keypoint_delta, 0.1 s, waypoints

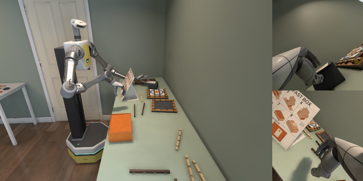R -171 590 1314, 0 100 0, 96 0 27, 48, tips 13 19 134, 25 83 135, 6 83 135, -12 84 131. L 133 663 1873, 77 57 -29, -54 82 20, 32, tips 15 -26 134, 25 -75 135, 6 -75 136, -12 -76 131. Base. Camera 1524, -1 39 92, 100 2 0

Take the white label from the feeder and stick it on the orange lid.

R500500499504500503495499501t500501500i500500500m500499500r500500500 L506500498501496499496504501t500500500i500500500m500500499 B500500500
